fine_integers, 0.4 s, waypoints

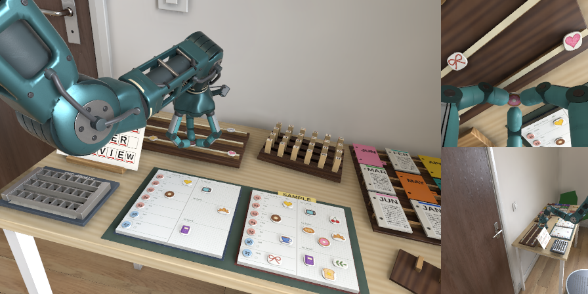R 540 -135 40, 0 0 -100, -93 -38 0, 17, tips 0 -17 136, 14 8 136, -14 8 136. Base. Camera -62 -282 410, 85 11 -51, 18 -98 8
54038,-13476,3955,26069,-17494,77,1667,0,-1683,13629,1431,826,13561,-1434,828,13605,0,0,0

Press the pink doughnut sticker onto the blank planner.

40361,-19235,3617,26577,-16787,35,186,0,-1267,13361,851,538,13216,-837,529,13215,-8,1,-1
